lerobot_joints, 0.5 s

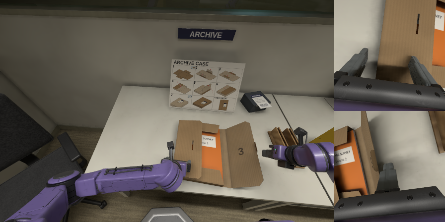R joints 88 120 71 135 55 58 20, 356 -435 135, 43 5 -90, -24 -96 -17, 0. L joints 37 21 96 119 -23 102 46, 362 -64 62, 50 -24 -83, -24 -96 13, 92. Torso joints 756. Base. Head -2 50. Camera 127 -4 717, 64 -3 -77, -4 -100 0
{"right_j1.pos": 88.3, "right_j2.pos": 120.0, "right_j3.pos": 71.1, "right_j4.pos": 135.1, "right_j5.pos": 54.9, "right_j6.pos": 58.1, "right_j7.pos": 20.1, "right_grip.pos": 0, "left_j1.pos": 37.3, "left_j2.pos": 20.5, "left_j3.pos": 96.2, "left_j4.pos": 118.9, "left_j5.pos": -22.5, "left_j6.pos": 102.5, "left_j7.pos": 45.6, "left_grip.pos": 97, "t1.pos": 755.6, "forward.pos": 0.0, "left.pos": 0.0, "turn_left.pos": 0.0, "pan.pos": -2.4, "tilt.pos": 50.4}

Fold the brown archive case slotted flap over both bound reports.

{"right_j1.pos": 88.3, "right_j2.pos": 120.0, "right_j3.pos": 71.1, "right_j4.pos": 135.0, "right_j5.pos": 54.9, "right_j6.pos": 58.0, "right_j7.pos": 20.0, "right_grip.pos": 0, "left_j1.pos": 30.5, "left_j2.pos": 25.4, "left_j3.pos": 101.0, "left_j4.pos": 120.6, "left_j5.pos": -17.5, "left_j6.pos": 87.2, "left_j7.pos": 51.9, "left_grip.pos": 82, "t1.pos": 755.6, "forward.pos": 0.0, "left.pos": 0.0, "turn_left.pos": 0.0, "pan.pos": -2.4, "tilt.pos": 50.3}
